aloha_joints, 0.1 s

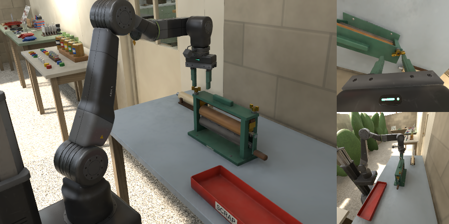R joints -10 33 62 0 85 -6, 609 33 213, 0 0 -100, -27 96 0, 50. Torso joints 343. Base. Camera -256 -797 619, 59 71 -40, 75 -66 -6
[-0.178, 0.571, 1.078, 0.001, 1.492, -0.100, 0.45, 0.343, 0.000, 0.000, 0.000]

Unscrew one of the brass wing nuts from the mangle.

[-0.177, 0.513, 1.168, 0.004, 1.458, -0.099, 0.45, 0.343, 0.000, 0.000, 0.000]
